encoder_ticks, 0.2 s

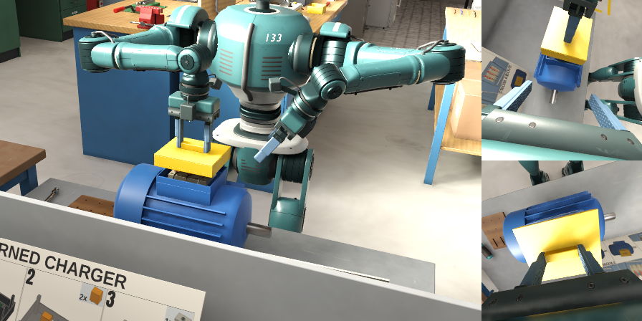R joints 91 23 -82 104 -88 97 82, 410 -42 312, 1 0 -100, 1 100 0, 59. L joints 113 60 -110 116 -56 58 137, 402 139 340, -1 -57 -82, -100 -1 1, 110. Torso joints 458. Base. Camera 1507 409 850, -86 -26 -44, -31 95 5
3078,2313,1114,3234,1045,3157,2980,59,3333,2728,794,3370,1408,2709,3605,110,458,0,0,2048

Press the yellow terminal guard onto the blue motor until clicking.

3072,2315,1110,3237,1039,3151,2979,49,3333,2729,794,3370,1408,2709,3604,110,458,0,0,2048
